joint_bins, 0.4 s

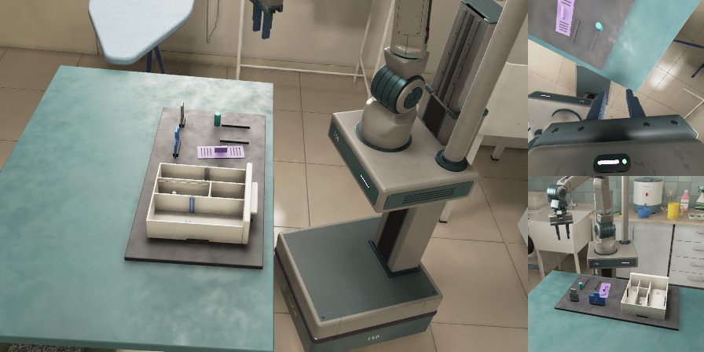R joints -18 3 -53 107 2 71 -51, 387 -215 253, 0 0 -100, 26 -97 0, 36. Torso joints 475. Camera 842 1052 943, -28 -69 -67, -95 30 9

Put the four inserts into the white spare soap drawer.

136 165 150 127 159 103 72 83 128
